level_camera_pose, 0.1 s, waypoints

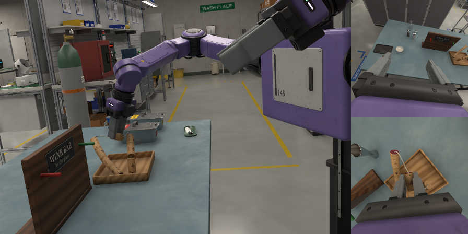R -227 288 1115, -33 94 8, 54 12 83, 22. L 72 34 481, -85 52 5, 8 3 100, 94. Base. Camera 409, -2 22 98, 100 9 0
R443572529467594508554512583022 L518508370415552505508503600094 B500500500

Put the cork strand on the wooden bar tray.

R442584531471595512568512572000
